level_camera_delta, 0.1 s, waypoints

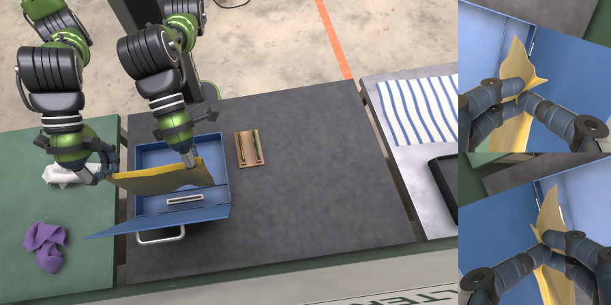R -311 504 143, 4 97 -25, 7 25 97, 0, tips 0 6 140, 12 15 144, -12 16 145. L -121 504 170, 4 97 -26, 34 -26 -90, 0, tips 0 -6 139, 12 -17 144, -12 -16 144. Base. Camera 835, -7 93 35, 100 7 0

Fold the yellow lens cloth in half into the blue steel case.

R498545525501500500500t500518486i500481492m500481491 L498545525501500501500t500482486i500519493m500520491 B500500500
